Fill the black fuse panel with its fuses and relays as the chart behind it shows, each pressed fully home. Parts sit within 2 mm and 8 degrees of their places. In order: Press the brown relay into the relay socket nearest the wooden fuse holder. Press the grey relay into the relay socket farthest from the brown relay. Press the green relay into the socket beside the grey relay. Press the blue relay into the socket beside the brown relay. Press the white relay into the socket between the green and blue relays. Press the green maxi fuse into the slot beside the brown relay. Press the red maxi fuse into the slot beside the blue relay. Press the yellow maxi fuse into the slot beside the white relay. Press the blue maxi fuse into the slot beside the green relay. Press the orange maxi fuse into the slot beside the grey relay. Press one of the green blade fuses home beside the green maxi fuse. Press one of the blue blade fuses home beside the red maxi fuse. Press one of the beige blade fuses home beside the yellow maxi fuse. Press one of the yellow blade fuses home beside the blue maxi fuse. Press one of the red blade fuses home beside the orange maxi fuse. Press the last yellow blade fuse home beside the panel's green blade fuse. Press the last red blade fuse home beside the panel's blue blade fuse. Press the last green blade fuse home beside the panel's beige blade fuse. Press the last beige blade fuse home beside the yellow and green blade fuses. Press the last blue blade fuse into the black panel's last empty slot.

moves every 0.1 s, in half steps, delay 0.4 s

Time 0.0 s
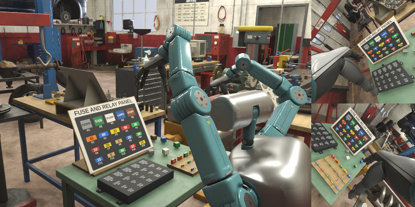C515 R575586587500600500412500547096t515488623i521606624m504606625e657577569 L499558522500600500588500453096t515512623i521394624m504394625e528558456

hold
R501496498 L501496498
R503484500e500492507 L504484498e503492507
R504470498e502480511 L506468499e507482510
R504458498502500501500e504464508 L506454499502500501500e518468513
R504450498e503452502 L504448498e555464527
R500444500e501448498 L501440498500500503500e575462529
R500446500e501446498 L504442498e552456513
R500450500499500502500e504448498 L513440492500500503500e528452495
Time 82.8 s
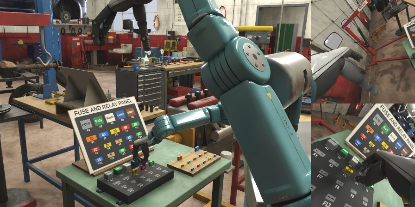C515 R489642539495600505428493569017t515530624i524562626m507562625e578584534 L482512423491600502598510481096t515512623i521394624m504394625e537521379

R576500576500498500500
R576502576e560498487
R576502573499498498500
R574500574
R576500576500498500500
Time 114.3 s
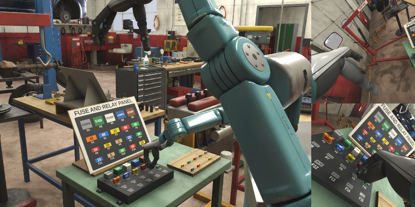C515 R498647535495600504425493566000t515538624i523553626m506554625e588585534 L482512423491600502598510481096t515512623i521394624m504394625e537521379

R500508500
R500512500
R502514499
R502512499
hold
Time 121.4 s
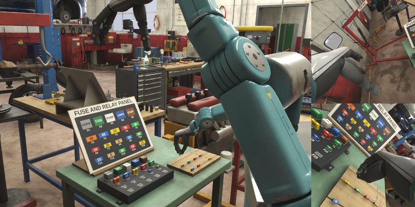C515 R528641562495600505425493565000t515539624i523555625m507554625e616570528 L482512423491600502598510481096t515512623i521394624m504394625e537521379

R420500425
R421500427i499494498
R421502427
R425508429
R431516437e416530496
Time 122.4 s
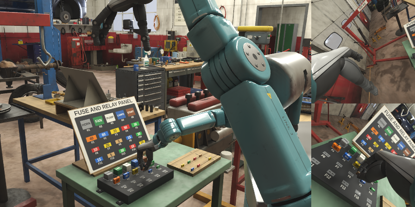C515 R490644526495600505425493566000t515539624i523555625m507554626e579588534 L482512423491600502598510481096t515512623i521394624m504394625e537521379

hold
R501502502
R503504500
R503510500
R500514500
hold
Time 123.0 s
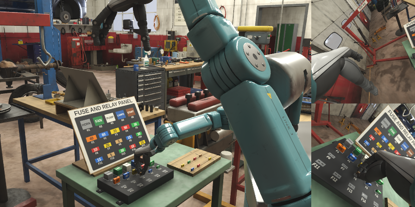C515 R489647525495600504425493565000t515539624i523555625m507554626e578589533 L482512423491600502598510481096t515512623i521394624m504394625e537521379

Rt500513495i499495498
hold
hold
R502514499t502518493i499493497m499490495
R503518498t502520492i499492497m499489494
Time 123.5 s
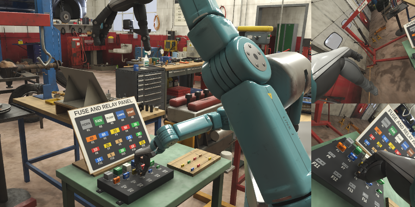C515 R489648525494600505425493566000t515539624i523554625m507554626e578589533 L482511423491600502598510481096t515512623i521394624m504394625e537521379

R503522498
R502526499t502520492
hold
R502518499
Rt503520492i497491496m498490495
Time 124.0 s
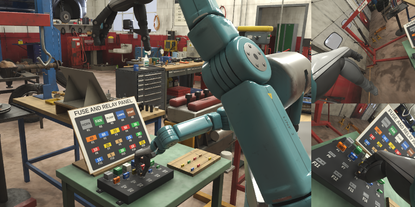C515 R489649525494600505425492566000t515539624i524554625m508553625e578590533 L482511423491600502598510481096t515512623i521394624m504394625e537521379

hold
R502516499t502515494i498493497m498492496
R500510500t501505498i500498499m499497499
R498502501t500499500i501500500m501500500
R498498501t500499500i501501500m501501500
R501494502t500499500i500502500m500502500
R505482504t500498500i500503500m500503500
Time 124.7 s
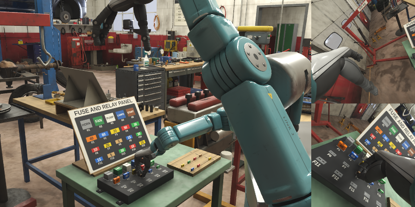C515 R489650525494600505425493566000t515539624i524554625m507554625e578590533 L482512423491600502598510481096t515512623i521394624m504394625e537521379

R513470510t500496500i500505500m500506500
R539476531t500496500m499505500
R567488552t500498500m499503500
R584496564t500497500i499503500m499503500
R589498567m499502500
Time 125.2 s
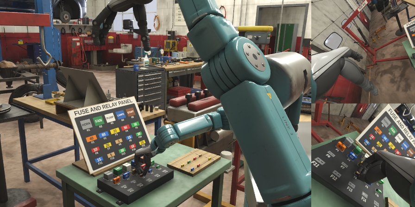C515 R490647525495600504425493565006t515536624i524557625m508557625e578589534 L482512423491600502598510481096t515512623i521394624m504394625e537521379

R588500569
R588500569
R588500569
R587502567e571466474
R581514564
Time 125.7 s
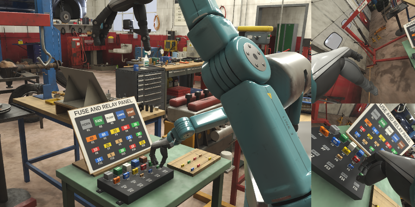C515 R511645542495600504425493565016t515531624i524562625m507563625e602578533 L482512423491600502598510481096t515512623i521394624m504394625e537521379

R573526555
R548536536
R521538517
R504526502
hold
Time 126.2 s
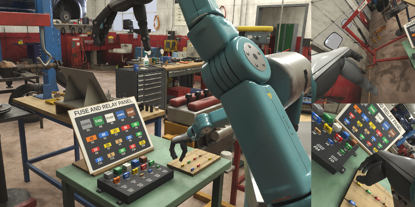C515 R531646557495600504425493565017t515531624i524563625m506563625e617571528 L482512423491600502598510481096t515512623i521394624m504394625e537521379

hold
hold
R498500501
hold
R498504501
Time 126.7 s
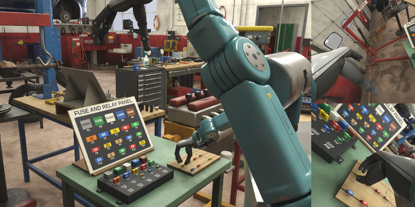C515 R535652560495600504425493565017t515531624i524563625m506563625e618570527 L482512423491600502598510481096t515512623i521394624m504394625e537521379

R500510503
R500512503t500505500i500497500m500495500
R500512500
R500510500i500497500m500495500
Rt500504500i500497500m500495500
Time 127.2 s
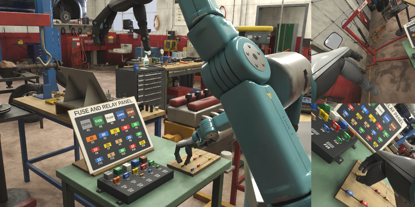C515 R535653561495600504425493565017t515531624i524563625m506563625e617571528 L482512423491600502598510481096t515512623i521394624m504394625e537521379

Rt500504500i500497500m500495500
Rt500504500i500496500m500495499
Rt500499500i500496500m500499499
Ri500496501
R500492500i500496500
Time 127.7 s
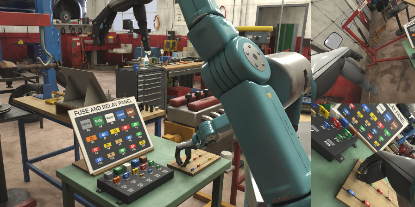C515 R535655561495600504425493565006t515537624i524559625m506556626e617572528 L482512423491600502598510481096t515512623i521394624m504394625e537521379

R500476500t500502500i500498500
R491456492t501507498i499499498m500498499
R473440478t502512496i499497498m499495498
R452442461t502514495i499495498m499494497
R436462446t501512496
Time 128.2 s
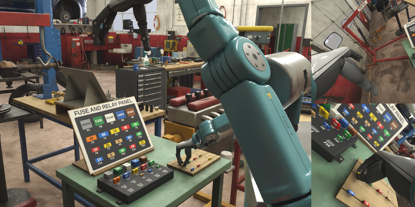C515 R535654561495600504425493566004t515535625i524553626m506555625e617571528 L482512423491600502598510481096t515512623i521394624m504394625e537521379

R424482437m500494497
R419492434
R419498434
R421500432
R421500432
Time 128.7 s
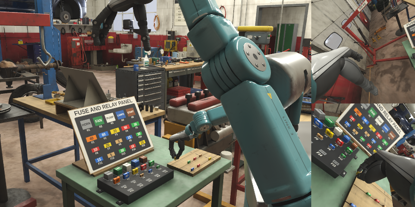C515 R522642550495600504425493566001t515538624i524554625m506554625e613572530 L482512423491600502598510481096t515512623i521394624m504394625e537521379

R421500432
R419500434
R419502434e404536496
R423504436
R428510439
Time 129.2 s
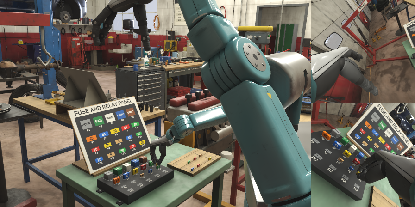C515 R501641532495600504425493566001t515538624i524554625m507554625e592583534 L482512423490600502598510481096t515512623i521394624m504394625e537521379

R444520453
R467528473501500502500
R487526490
R498514497
hold
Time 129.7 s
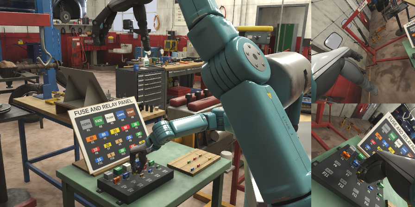C515 R482644517495600504425494566001t515538624i524554625m507554625e569592531 L482512423491600502598510481096t515512623i521394624m504394625e537521379

hold
hold
R502502499500506500500
R502504499500512500500
R500508497500510500500
R500512500
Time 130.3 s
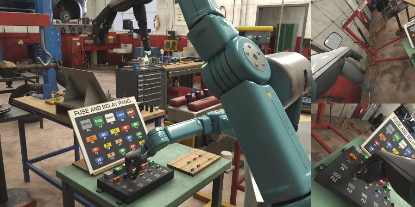C515 R480647515495600505425493566001t515538624i524554625m507554625e567594531 L482512423491600502598510481096t515512623i521394624m504394625e537521379

hold
R503510500
hold
hold
R500506500
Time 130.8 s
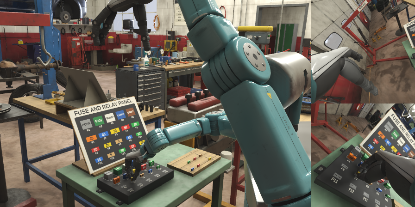C515 R480648515494600505429492570000t515538624i524553625m507554625e565595530 L482511423491600502598510481096t515512623i521394624m504394625e537521379

R500504500
R500504503
R499504506
R499506506
R501508504
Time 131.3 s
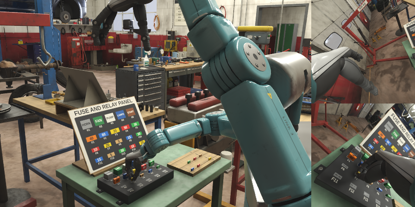C515 R480648515494600505429492570000t515538624i524553625m507554625e565595530 L482512423491600502598510481096t515512623i521394624m504394625e537521379

hold
hold
Rt502517494i498493497m499490496
R503508500t502518493i498492496m499490495
R503512500
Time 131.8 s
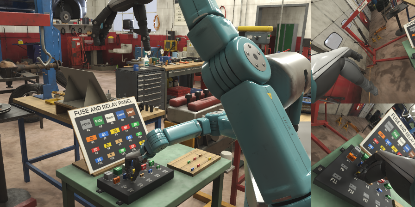C515 R480648515494600505429492570000t515538624i524553625m507554625e565595530 L482512423491600502598510481096t515512623i521394624m504394625e537521379

R503518500t502518493m499490494
R503524500i498492497
R504526502
R504524502
Rt503519493m499491496
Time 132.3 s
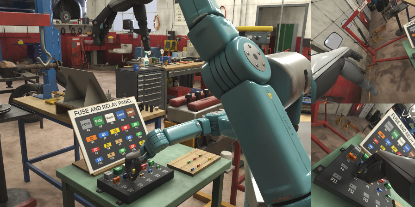C515 R480648515494600505429492570000t515539624i524553625m507554625e566595530 L482511423491600502598510481096t515512623i521394624m504394625e537521379

hold
hold
R500510503t501509497i499496498m499495498
R498502501t500499500i500499500m500499500
R498498501i500501500m500501500
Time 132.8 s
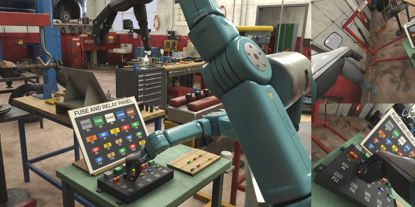C515 R480650515494600505429492570000t515539624i524553625m507554625e566596530 L482511423490600502598510481096t515512623i521394624m504394625e537521379

R501494502t500499500i500502500m500502500
R505482506t500499500i500503500m500502500
R514472515t500498500i500503500m500503500
R540476535t500497500i500503500m500503500
R565488559500498500500t500498500i500503500
